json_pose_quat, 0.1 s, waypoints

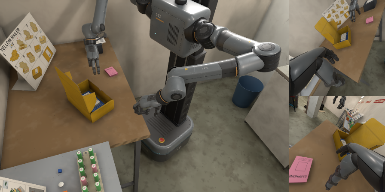R 419 -277 892, 1 2 -100, 53 85 2, 96, tips 17 -10 122, 29 104 124, 6 104 125, -13 40 67. L 470 242 975, -1 0 -100, -58 82 0, 60, tips 17 -9 123, 27 -84 124, 6 -85 124, -13 -41 67. Base. Camera 928 679 1743, -49 -49 -72, -75 66 5
{"right": {"position": [0.419, -0.277, 0.892], "rotation": [0.001, 0.276, 0.961, 0.012], "gripper": 0.096, "thumb": [0.017, -0.010, 0.122], "index": [0.029, 0.104, 0.124], "middle": [0.006, 0.104, 0.125], "ring": [-0.013, 0.040, 0.067]}, "left": {"position": [0.470, 0.242, 0.975], "rotation": [0.003, 0.303, -0.953, -0.001], "gripper": 0.060, "thumb": [0.017, -0.009, 0.123], "index": [0.027, -0.084, 0.124], "middle": [0.006, -0.085, 0.124], "ring": [-0.013, -0.041, 0.067]}, "base": [0.000, 0.000, 0.000]}

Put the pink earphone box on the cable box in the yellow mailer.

{"right": {"position": [0.398, -0.280, 0.881], "rotation": [-0.003, 0.228, 0.974, 0.011], "thumb": [0.017, -0.010, 0.123], "index": [0.028, 0.103, 0.125], "ring": [-0.013, 0.040, 0.066]}, "left": {"position": [0.470, 0.241, 0.976], "gripper": 0.059}}
